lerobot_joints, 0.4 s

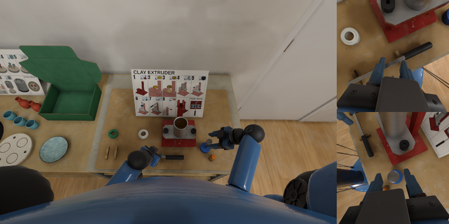R joints 25 -13 110 34 -101 -94, 362 -210 154, 15 54 -83, 97 -26 0, 53. L joints -33 -28 116 1 -63 -2, 306 65 107, 35 -24 -91, -58 -82 0, 38. Torso joints 833. Base. Camera 95 0 940, 48 0 -88, 1 -100 0
{"right_j1.pos": 24.8, "right_j2.pos": -12.9, "right_j3.pos": 110.2, "right_j4.pos": 34.5, "right_j5.pos": -101.5, "right_j6.pos": -94.0, "right_grip.pos": 57, "left_j1.pos": -33.1, "left_j2.pos": -28.1, "left_j3.pos": 115.7, "left_j4.pos": 0.7, "left_j5.pos": -62.6, "left_j6.pos": -2.2, "left_grip.pos": 40, "t1.pos": 832.8, "forward.pos": 0.0, "left.pos": 0.0, "turn_left.pos": 0.0}

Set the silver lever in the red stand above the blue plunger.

{"right_j1.pos": 24.8, "right_j2.pos": -12.8, "right_j3.pos": 108.0, "right_j4.pos": 34.3, "right_j5.pos": -99.8, "right_j6.pos": -95.2, "right_grip.pos": 14, "left_j1.pos": -33.1, "left_j2.pos": -28.1, "left_j3.pos": 115.7, "left_j4.pos": 0.8, "left_j5.pos": -62.6, "left_j6.pos": -2.3, "left_grip.pos": 40, "t1.pos": 832.9, "forward.pos": 0.0, "left.pos": -0.1, "turn_left.pos": 0.0}
